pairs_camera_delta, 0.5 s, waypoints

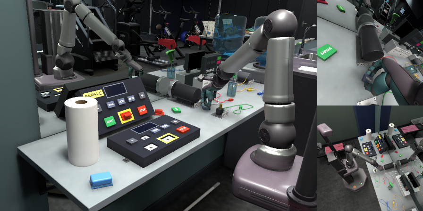R 234 2 1385, -5 93 36, -27 -36 89, 20, tips 16 29 124, 24 64 125, 6 63 125, -10 40 61, -21 40 55. Base. Camera 514, 5 -93 -36

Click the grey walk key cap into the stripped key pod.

position x=-50 y=-27 z=-87 rotation rx=+0.4 ry=-5.3 rz=-2.1 grip=-15 thumb thumb_x=+1 thumb_y=+12 thumb_z=-3 index index_x=-1 index_y=-6 index_z=-2 middle middle_x=+0 middle_y=-7 middle_z=-3 ring ring_x=+0 ring_y=+0 ring_z=-3 little little_x=+0 little_y=+0 little_z=-2 | base forward=+0 left=+0 turn_left=+0.0
